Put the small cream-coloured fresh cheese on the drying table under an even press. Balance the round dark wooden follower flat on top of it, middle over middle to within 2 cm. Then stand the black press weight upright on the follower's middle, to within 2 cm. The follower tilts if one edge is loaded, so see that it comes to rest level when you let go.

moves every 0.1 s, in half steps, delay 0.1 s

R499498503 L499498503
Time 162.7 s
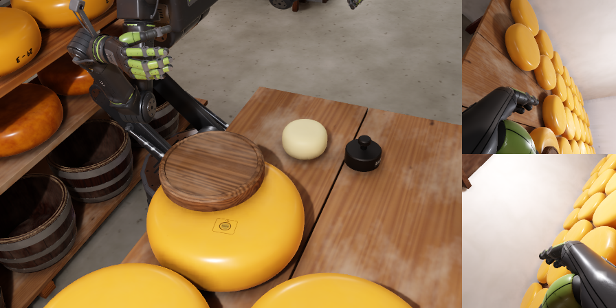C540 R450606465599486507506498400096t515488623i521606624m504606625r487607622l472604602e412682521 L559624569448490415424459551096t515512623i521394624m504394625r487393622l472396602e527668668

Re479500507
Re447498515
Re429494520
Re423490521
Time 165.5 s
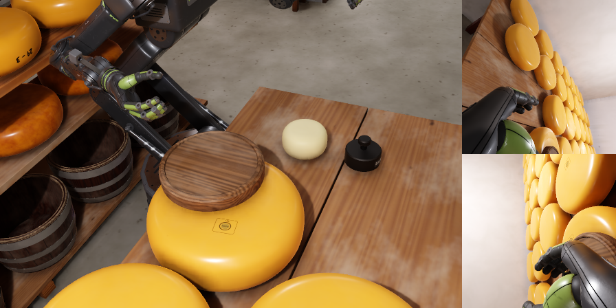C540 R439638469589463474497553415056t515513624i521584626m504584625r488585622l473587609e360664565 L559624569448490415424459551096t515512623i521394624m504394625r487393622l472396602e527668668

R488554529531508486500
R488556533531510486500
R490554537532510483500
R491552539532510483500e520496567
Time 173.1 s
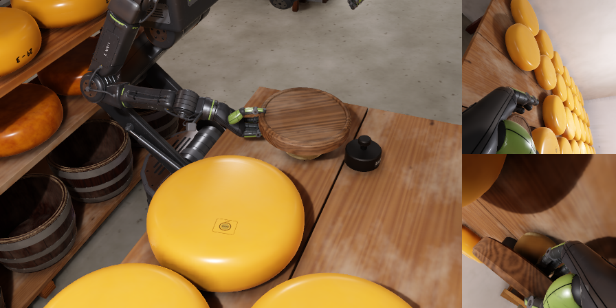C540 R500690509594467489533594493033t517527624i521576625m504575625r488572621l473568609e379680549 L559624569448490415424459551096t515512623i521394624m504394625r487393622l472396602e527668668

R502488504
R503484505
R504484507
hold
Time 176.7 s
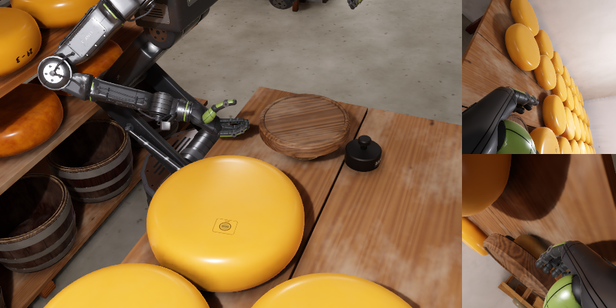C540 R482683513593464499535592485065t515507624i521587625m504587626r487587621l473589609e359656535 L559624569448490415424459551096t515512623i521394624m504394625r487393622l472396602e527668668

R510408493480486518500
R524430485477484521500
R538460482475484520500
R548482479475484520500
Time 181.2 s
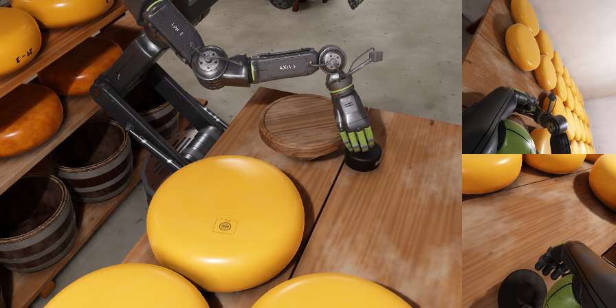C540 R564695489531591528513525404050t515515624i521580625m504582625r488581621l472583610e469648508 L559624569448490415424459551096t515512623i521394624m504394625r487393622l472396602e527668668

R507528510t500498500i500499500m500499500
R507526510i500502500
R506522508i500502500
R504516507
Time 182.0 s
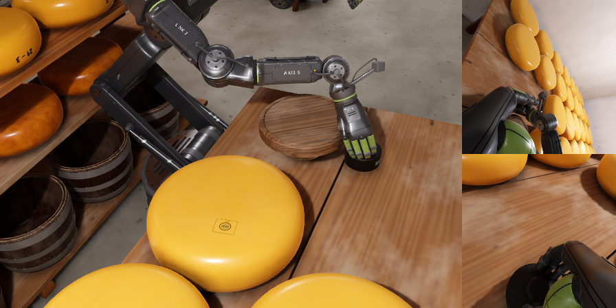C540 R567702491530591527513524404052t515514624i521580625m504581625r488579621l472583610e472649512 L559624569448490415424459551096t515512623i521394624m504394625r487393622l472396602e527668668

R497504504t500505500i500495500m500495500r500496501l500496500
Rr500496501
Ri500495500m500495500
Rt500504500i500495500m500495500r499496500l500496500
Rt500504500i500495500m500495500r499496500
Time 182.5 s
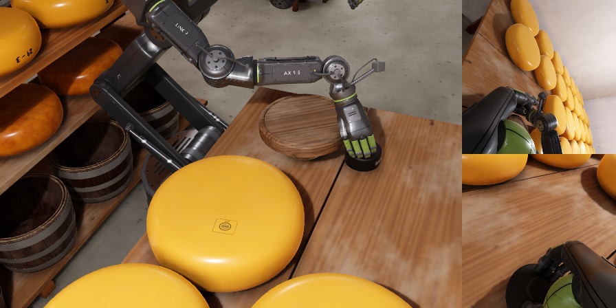C540 R567702491530591527513524404042t515518624i521575625m504575625r488575621l472579610e472649512 L559624569448490415424459551096t515512623i521394624m504394625r487393622l472396602e527668668

Ri500495500m500495500r500496500l500496500
Rt500503500i500495500m500495500r500496501l500496500
Rt500499500i500495500m500495500r500496501l500496500
Ri500495500m500495500r500496501l500496500
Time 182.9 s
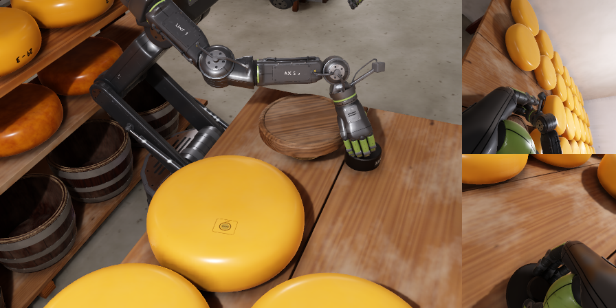C540 R567702492530591527514524404033t515521624i521569625m504569625r488570621l472574610e472650512 L559624569448490415424459551096t515512623i521394624m504394625r487393622l472396602e527668668

Ri500495500m500495500r500495500l500495500
Ri500495500m500495500r500495500l500495500
Ri500495500m500495500r500495500l500495500
Ri500495500m500495500r500496500l500494500
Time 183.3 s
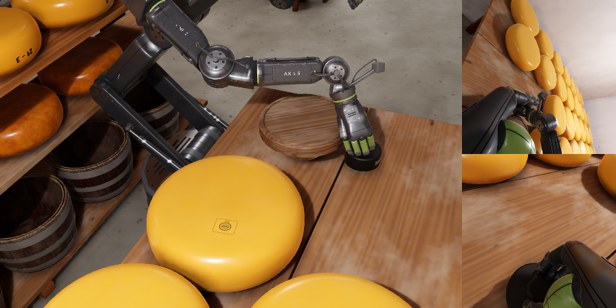C540 R567703492530591527513524404029t515520624i521563625m504563625r488563621l472569610e472650512 L559624569448490415424459551096t515512623i521394624m504394625r487393622l472396602e527668668

Ri500501500m500495500r500495500l500494500
Ri500501500m500495500r500495500l500494500
R498496501t500508499i500495499m500498499r500494500l500492500
Rt501524495i499486496m500495497
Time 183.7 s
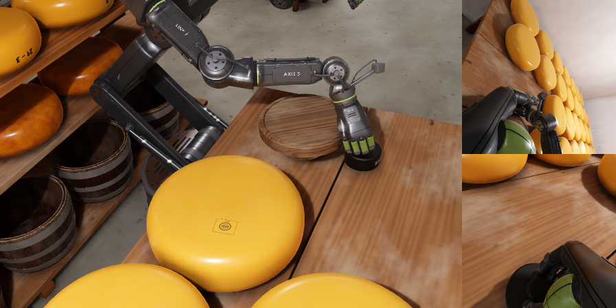C540 R567703491530591528513525404027t515519624i521563626m504559626r488558622l472562610e472650511 L559624569448490415424459551096t515512623i521394624m504394625r487393622l472396602e527668668

Rt503535489i499480493m500491495
Rt502530491i499484494m500492496
R497486499t502530490i499482493m501489495r500498500l500498500
R499474498i499483494
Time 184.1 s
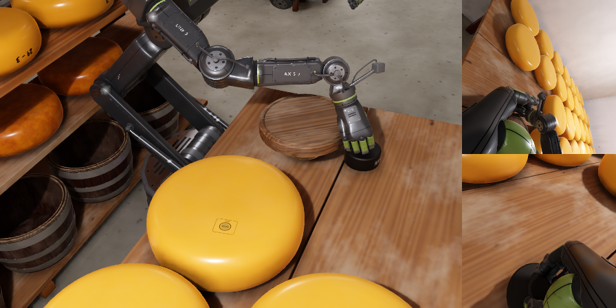C540 R567703492530591528513525404020t516524624i521560625m504560625r488554621l472556610e472650512 L560624569448490415424459551096t515512623i521394624m504394625r487393622l472396602e527668668

R508466494t502532488i499480492m501486494
R517458489t503535486i498477491m501485494
R528456485t503538484i498477490m501483493
R535452481t504536483i499481491m501484493
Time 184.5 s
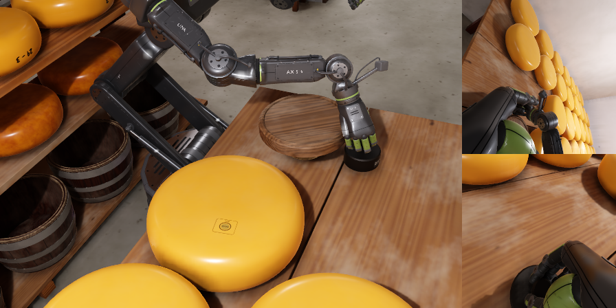C540 R569701491529592528513525404009t517533622i519552623m504561627r487558624l472555610e476647513 L560624568448490415424459551096t515512623i521394624m504394625r487393622l472396602e527668668

R524434489499504498500t502528486i502485493m500483492r502488495l500495500
R505432502500506500500i502482492m500492497r501490496l500498500
R501424502500508500500m500493498
R499436498t502525486i499478490m500495499r500498499e507470492
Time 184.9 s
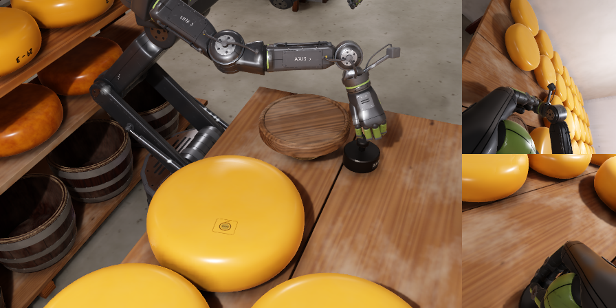C540 R574687488532591527510525404000t518544620i520552624m505545620r488549620l472552610e480639514 L559624569448490415424459551096t515512623i521394624m504394625r487393622l472396602e527668668

R498466501t497496505i500498501m499506505r499502502e506482494
Re502496499
R498498501500502500500t498497504
R497498499t499501500i500496498m500502501
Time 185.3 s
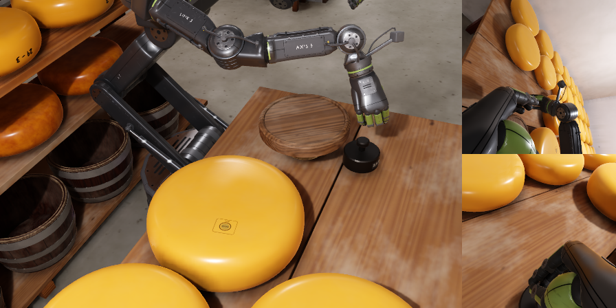C540 R574681488532591526508525403000t516540624i521552626m504549625r487550621l473553610e480637513 L559624569448490415424459551096t515512623i521394624m504394625r487393622l472396602e527668668

Rt501514495i499491497m500497499
R498498501t502523490i499487494m500495497
Rt501517493i499490496m500496498
R494500501t501509496i499496498m500502499r500505501l499504500
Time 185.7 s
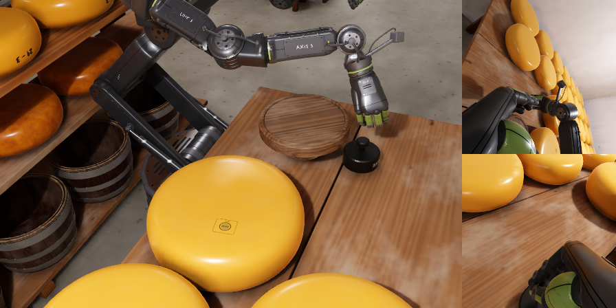C540 R574681488532591526508525403000t515544623i522551626m504548625r487550622l473553610e480637513 L559624569448490415424459551096t515512623i521394624m504394625r487393622l472396602e527668668

R487506500501500502500t500490500i500513501m500512501r500516501l498515501
R481510499t500473501i501521501m499525502r500527501l499521501
R481510499499500503500t500469502i501525500m500527502r501521499l500523500
R481510499t500477501i499519499m500518500l501515499
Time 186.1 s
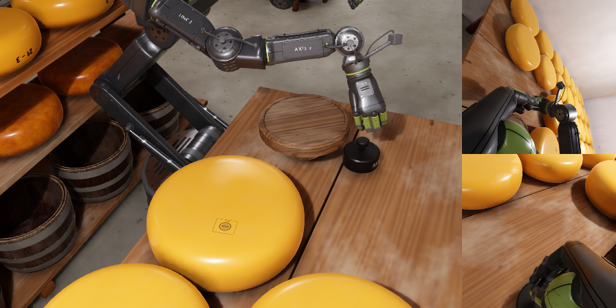C540 R571683488531591526507525403020t515530624i522565627m504565626r487570623l471569611e478639511 L559624569448490415424459551096t515512623i521394624m504394625r487393622l472396602e527668668

R481510499501500502500i499510499m501509499r500506499l501509498
R481510499501500502500t500498500r500504500l501504499
R481510499499500503500
R481510499499500503500m500501500
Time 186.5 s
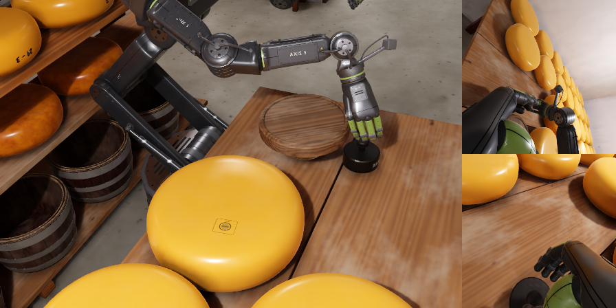C540 R568686488529592526507525403050t515514624i521579626m504579625r488579622l472581609e474642509 L559624569448490415424459551096t515512623i521394624m504394625r487393622l472396602e527668668

R483510498501500502500
R484510500501500502500
R482512501500502504500
R485514501
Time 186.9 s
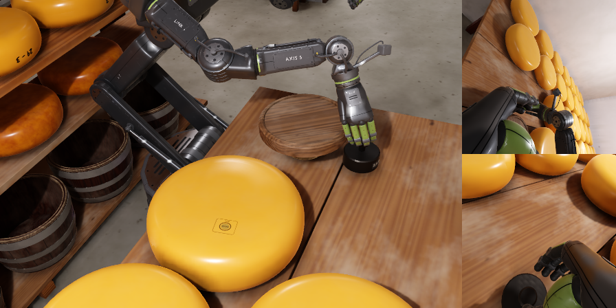C540 R564689487528593526506525403050t515514625i521579626m504579625r488579622l473582609e472644508 L559624569448490415424459551096t515512623i521394624m504394625r487393622l472396602e527668668

R488518502
R493522504
R498524505
R505524509
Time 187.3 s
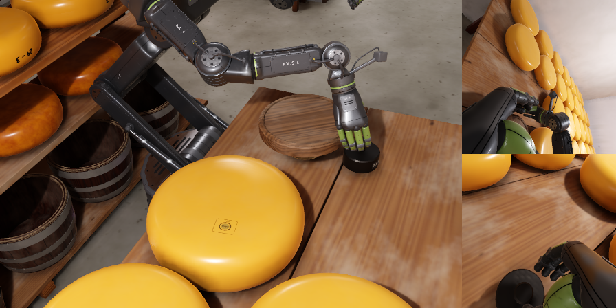C540 R562693487527593526505525403050t515514625i521579626m504579625r488579622l473582609e471646508 L559624569448490415424459551096t515512623i521394624m504394625r487393622l472396602e527668668

R506524508
R506524508
R505524509
R505522509
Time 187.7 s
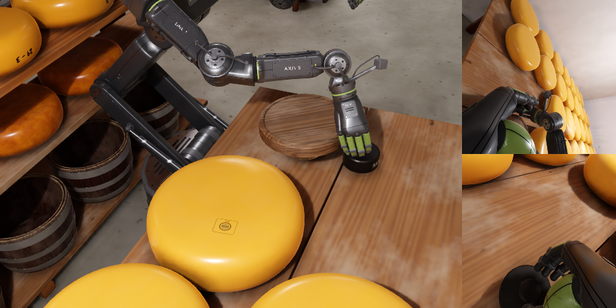C540 R564699489527593526505525403050t515514625i521579626m504579625r488579622l473582609e473648511 L559624569448490415424459551096t515512623i521394624m504394625r487393622l472396602e527668668

R503518505500500500500
R502510504
hold
hold
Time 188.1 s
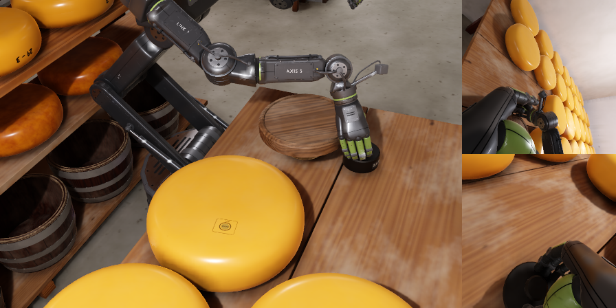C540 R565702490526593525505525403050t515514625i521579626m504579625r488579621l473582609e474648513 L559624569448490415424459551096t515512623i521394624m504394625r487393622l472396602e527668668

Rt500503500i500497500m500497500r500498500l500498500
Rt500505500i500495500m500495500r500495500l500495500
Rt500505500i500495500m500495500l500495500
Rt500505500i500494500m500495500r500496501l500495500
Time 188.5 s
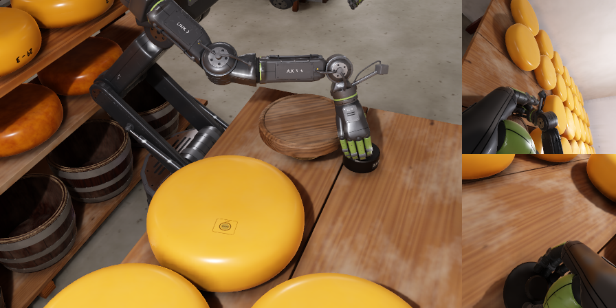C540 R565703490526593525505525403042t515518625i521575626m504575625r488575621l473578609e474648513 L560624569448490415424459551096t515512623i521394624m504394625r487393622l472396602e527668668

R497502504t500505500i500494500m500495500r500496501l500495500
Ri500494500m500495500r499496501l500495500
Rt500505500i500493500m500495500r499496500l500495500
Rt500505500i500493500m500495500r499495500l500495500
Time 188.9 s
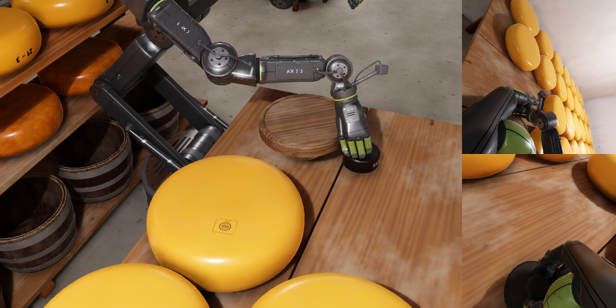C540 R565703490526593525505525403031t515522625i521568626m504569625r488569621l473572609e474648513 L559624569448490415424459551096t515512623i521394624m504394625r487393622l472396602e527668668

Rt500500499i500493500m500495500r500495500l500495500
Ri500493500m500495500l500495500
Ri500498499m500495500r500496500l500495500
Rm500495500r500496500l500495500
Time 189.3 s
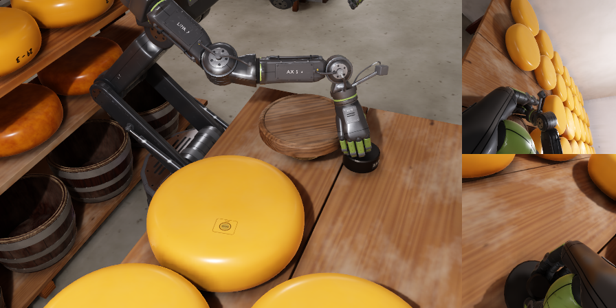C540 R565703490526593526505525403026t515522624i522563626m504563625r488564621l473566609e474649513 L560624569448490415424459551096t515512623i521394624m504394625r487393622l472396602e527668668

Rm500495500r500496500l500495500
Rm500495500r500496501l500495500
Rt501510499i499494499m500498499r500495500l500495500
Rt502523494i499488496m500495497l500497500
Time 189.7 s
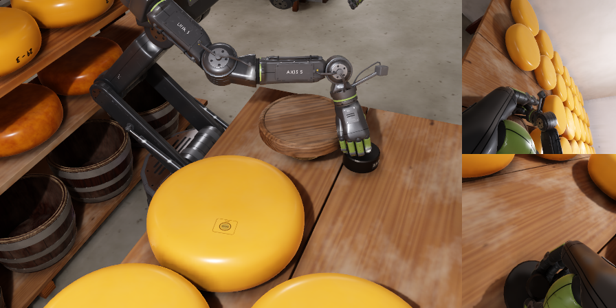C540 R565703490526593526505525403024t515523624i521563625m504560626r487559622l473560609e474649513 L559624569448490415424459551096t515512623i521394624m504394625r487393622l472396602e527668668

Rt503535488i499482493m500491495r500498500
Rt504535486i499481492m500489494
Rt504536485i499479492m501487494r500498500l500498500
Rt504537485m501486494
Rt505538484i499478491
Rm501485494
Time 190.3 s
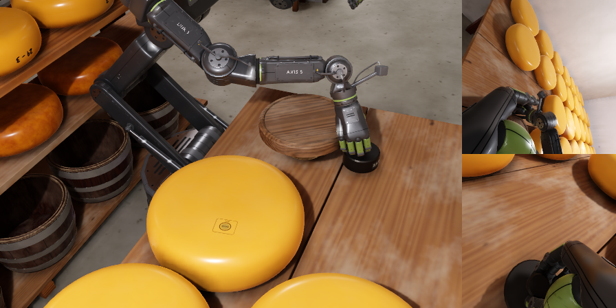C540 R564703490526593526505526403020t515526624i522561625m504560625r487555621l473557609e474649513 L559624569448490415424459551096t515512623i521394624m504394625r487393622l472396602e527668668

R500496500t504539483m501486494
R502496499
Rt504539483i492479491
hold
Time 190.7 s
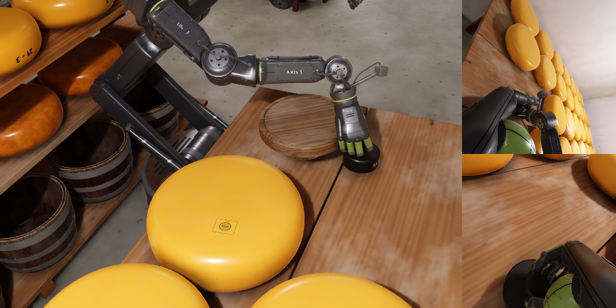C540 R564704490526593526505526403019t516526624i528559625m504560625r487554621l473557609e474649513 L559624569448490415424459551096t515512623i521394624m504394625r487393622l472396602e527668668

hold
hold
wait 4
R500488500
R500480500
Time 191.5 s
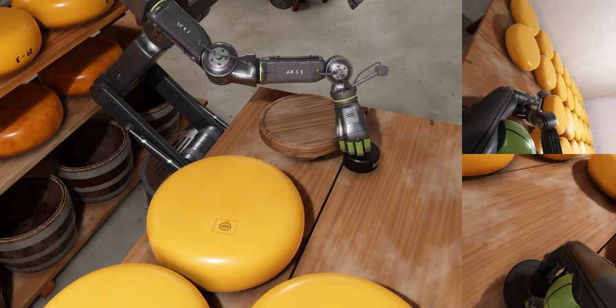C540 R564704490526593526505526403019t515526624i522561625m504560625r487554621l473557609e474649513 L559624569448490415424459551096t515512623i521394624m504394625r487393622l472396602e527668668

R502472499
R502462499
R503452496
R507448496
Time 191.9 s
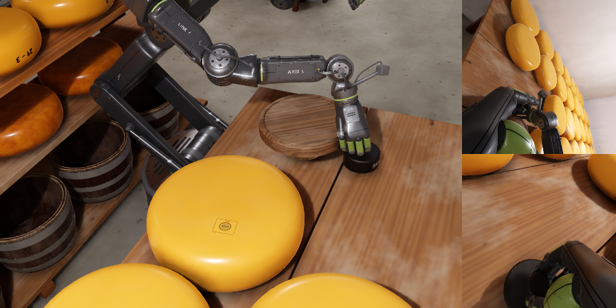C540 R564702490525593526504526404019t514528624i521563626m504561627r487554621l473556609e474648512 L560624568448490415424459551096t515512623i521394624m504394625r487393622l472396602e527668668

R514456488
R517452482
R519456481
R516464487
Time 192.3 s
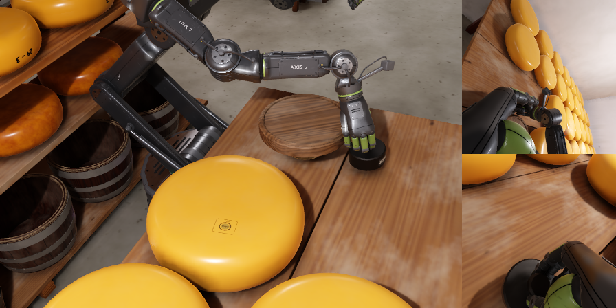C540 R568697487526593526505526404019t514528624i521563626m504562627r487554621l473556609e478643514 L560624568448490415424459551096t515512623i521394624m504394625r487393622l472396602e527668668

R506476494
R501474497
hold
hold
